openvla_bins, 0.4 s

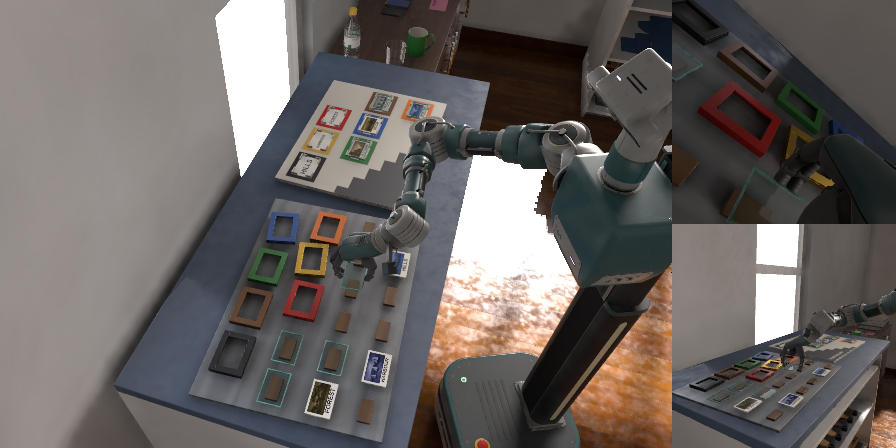R 42 121 1346, -4 65 76, -97 -21 13, 49, tips 15 12 124, 24 76 125, 6 77 125, -9 40 59, -21 41 53. Base. Camera 1144, 1 -66 -75

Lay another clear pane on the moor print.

136 68 164 128 132 129 91 128 128 128 128 128 128 128 128 128 127 129 128 128 129 127 128 128 128
